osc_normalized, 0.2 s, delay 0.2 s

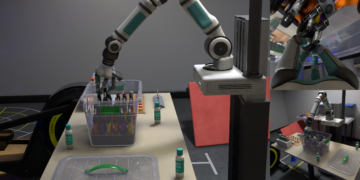R 647 -25 198, 31 -13 -94, 95 -2 32, 13, tips 0 -25 147, 4 -4 149, 6 7 151, -6 7 151, -9 -5 147. Base. Camera 449 1919 718, 1 -97 -26, -100 0 -3

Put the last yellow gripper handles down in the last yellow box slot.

[0.000, 0.000, 0.000, 0.000, 0.000, 0.000, 1.00, 0.000, 0.000, 0.000, 0.000, 0.000, 0.000, 0.000, 0.000, 0.000, 0.000, 0.000, 0.000, 0.000, 0.000, 0.000, 0.000, 0.000, 0.000]
